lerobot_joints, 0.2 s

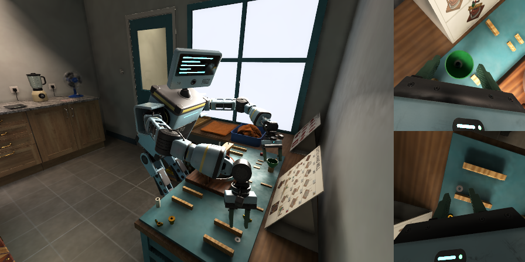R joints 120 38 -106 54 -93 76 79, 670 -432 91, 12 -21 -97, -87 -48 0, 43. L joints 123 27 -112 68 -68 47 -21, 684 141 97, 28 -38 -88, -81 -59 0, 86. Torso joints 393. Base. Camera 800 -944 651, -49 79 -35, 85 53 1
{"right_j1.pos": 120.2, "right_j2.pos": 38.5, "right_j3.pos": -106.3, "right_j4.pos": 54.3, "right_j5.pos": -93.4, "right_j6.pos": 75.8, "right_j7.pos": 78.6, "right_grip.pos": 39, "left_j1.pos": 123.1, "left_j2.pos": 27.4, "left_j3.pos": -111.8, "left_j4.pos": 68.2, "left_j5.pos": -68.2, "left_j6.pos": 47.1, "left_j7.pos": -20.8, "left_grip.pos": 78, "t1.pos": 392.6, "forward.pos": 0.0, "left.pos": 0.0, "turn_left.pos": 0.0}

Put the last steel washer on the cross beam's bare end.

{"right_j1.pos": 117.5, "right_j2.pos": 34.7, "right_j3.pos": -106.6, "right_j4.pos": 47.2, "right_j5.pos": -93.5, "right_j6.pos": 75.7, "right_j7.pos": 84.5, "right_grip.pos": 39, "left_j1.pos": 123.1, "left_j2.pos": 27.4, "left_j3.pos": -111.8, "left_j4.pos": 68.2, "left_j5.pos": -68.2, "left_j6.pos": 47.1, "left_j7.pos": -20.8, "left_grip.pos": 78, "t1.pos": 392.6, "forward.pos": 0.0, "left.pos": -0.2, "turn_left.pos": 0.0}
